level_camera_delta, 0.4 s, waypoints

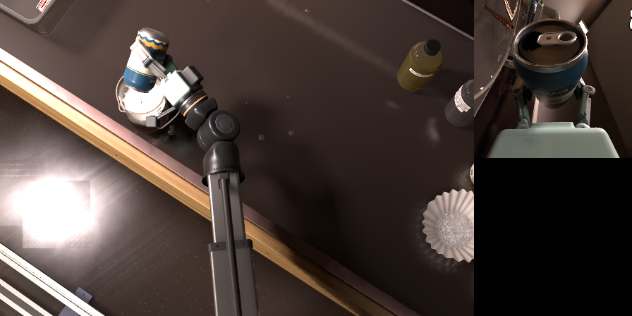R -174 1199 591, -65 -14 75, -30 -86 -41, 64. Camera 1412, 1 96 29, 100 -1 0

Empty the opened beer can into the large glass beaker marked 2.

R495487491514500494498
